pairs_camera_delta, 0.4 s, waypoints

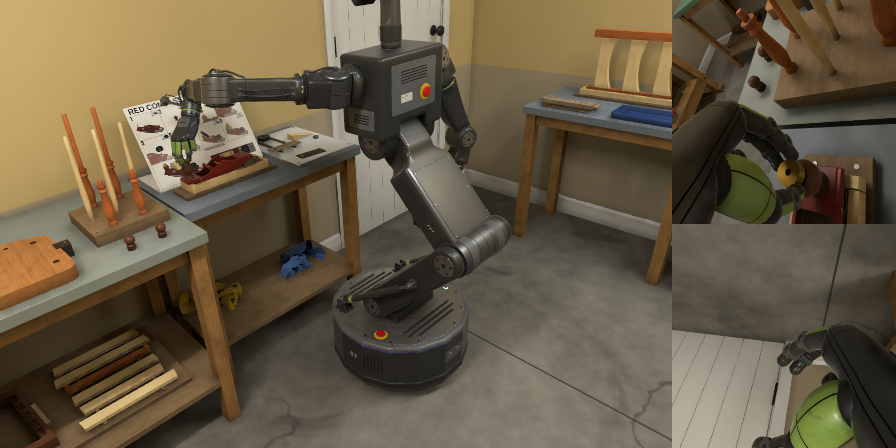R 370 -56 2170, -12 -50 86, -13 86 49, 70, tips 15 5 124, 24 89 125, 6 90 126, -10 40 66, -22 39 60. L -483 -207 1635, 7 88 46, 24 -47 85, 19, tips 15 -30 124, 24 -65 126, 6 -64 125, -10 -41 64, -21 -40 57. Base. Camera 1443, -7 -88 -48

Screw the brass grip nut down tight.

R: position x=+0 y=+0 z=+0 rotation rx=+0.0 ry=+0.0 rz=+0.1 grip=-1 thumb thumb_x=+0 thumb_y=+0 thumb_z=+0 index index_x=+0 index_y=+0 index_z=+0 middle middle_x=+0 middle_y=+0 middle_z=+0 ring ring_x=+0 ring_y=+0 ring_z=+0 little little_x=+0 little_y=+0 little_z=+0 | L: position x=+0 y=+0 z=-1 rotation rx=+3.5 ry=+39.8 rz=+21.0 grip=-15 thumb thumb_x=+1 thumb_y=-13 thumb_z=-3 index index_x=-1 index_y=+8 index_z=-2 middle middle_x=+0 middle_y=+6 middle_z=-2 ring ring_x=+0 ring_y=+0 ring_z=-5 little little_x=+0 little_y=+0 little_z=-3 | base forward=+0 left=+0 turn_left=+0.0
